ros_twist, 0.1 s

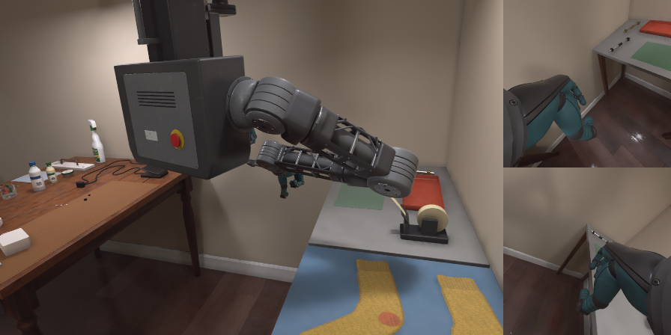R 341 -78 90, 16 0 -99, 98 6 16, 29, tips 16 17 107, 16 77 108, 6 44 74, -10 41 66. L 486 237 185, -19 -22 -96, -98 8 18, 15, tips 17 -26 106, 17 -68 107, 6 -43 74, -10 -40 66. Base. Camera -569 -702 561, 71 62 -32, 64 -77 -8

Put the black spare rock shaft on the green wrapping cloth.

right_twist: {linear: {x: 0.000, y: 0.000, z: 0.000}, angular: {x: 0.00, y: 0.00, z: 0.00}}
right_gripper: {position: 0.029}
right_thumb: {thumb_x: 0.000, thumb_y: 0.000, thumb_z: 0.000}
right_index: {index_x: 0.000, index_y: 0.000, index_z: 0.000}
right_middle: {middle_x: 0.000, middle_y: 0.000, middle_z: 0.000}
right_ring: {ring_x: 0.000, ring_y: 0.000, ring_z: 0.000}
left_twist: {linear: {x: 0.000, y: 0.000, z: 0.000}, angular: {x: 0.00, y: 0.00, z: 0.00}}
left_gripper: {position: 0.015}
left_thumb: {thumb_x: 0.000, thumb_y: 0.000, thumb_z: 0.000}
left_index: {index_x: 0.000, index_y: 0.000, index_z: 0.000}
left_middle: {middle_x: 0.000, middle_y: 0.000, middle_z: 0.000}
left_ring: {ring_x: 0.000, ring_y: 0.000, ring_z: 0.000}
cmd_vel: {linear: {x: 0.187, y: 0.082}, angular: {z: -0.59}}
